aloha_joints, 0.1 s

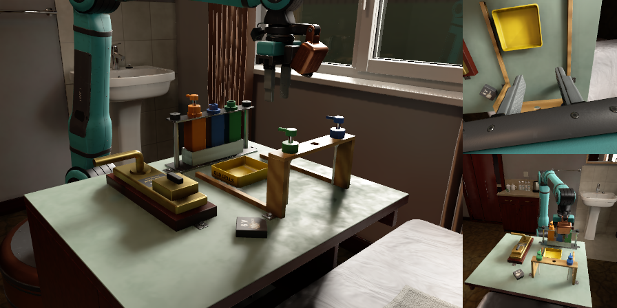R joints -19 4 92 0 84 15, 660 206 212, -1 0 -100, -8 100 0, 47. Camera 1263 -512 386, -68 65 -33, 69 73 1
[-0.331, 0.062, 1.613, 0.000, 1.471, 0.255, 0.43]

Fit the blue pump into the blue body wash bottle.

[-0.331, 0.178, 1.480, 0.007, 1.487, 0.063, 0.43]
